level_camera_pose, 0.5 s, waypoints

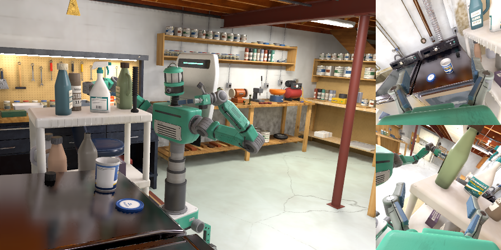R -489 226 2013, 80 7 -60, -57 -22 -79, 116. L -3 203 1579, -82 7 -57, -55 19 81, 116. Base. Camera 629, 1 20 98, 100 -5 0
R378556753580507440443478421116 L499551645418507443445519581116 B500500500

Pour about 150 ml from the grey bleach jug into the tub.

R362583746570509429430487430116
